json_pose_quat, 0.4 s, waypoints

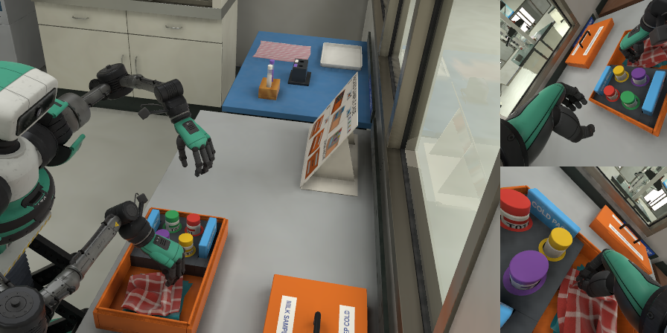R 491 -43 45, 1 -1 -100, 100 7 0, 0, tips 13 42 124, 21 49 125, 4 47 125, -12 47 122, -28 49 109. L 477 226 197, 1 0 -100, -83 56 -1, 44, tips 15 -17 124, 21 -76 125, 4 -76 125, -12 -77 122, -28 -78 109. Base. Camera 804 -956 1014, -11 83 -55, 99 16 4
{"right": {"position": [0.491, -0.043, 0.045], "rotation": [0.004, 0.683, 0.730, 0.000], "gripper": 0.000, "thumb": [0.013, 0.042, 0.124], "index": [0.021, 0.049, 0.125], "middle": [0.004, 0.047, 0.125], "ring": [-0.012, 0.047, 0.122], "little": [-0.028, 0.049, 0.109]}, "left": {"position": [0.477, 0.226, 0.197], "rotation": [0.004, -0.470, 0.883, -0.001], "gripper": 0.044, "thumb": [0.015, -0.017, 0.124], "index": [0.021, -0.076, 0.125], "middle": [0.004, -0.076, 0.125], "ring": [-0.012, -0.077, 0.122], "little": [-0.028, -0.078, 0.109]}, "base": [0.000, 0.000, 0.000]}

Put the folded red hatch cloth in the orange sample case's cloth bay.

{"right": {"position": [0.502, -0.041, 0.044], "thumb": [0.017, 0.059, 0.117], "index": [0.020, 0.038, 0.120], "middle": [0.004, 0.043, 0.123], "little": [-0.028, 0.050, 0.109]}}
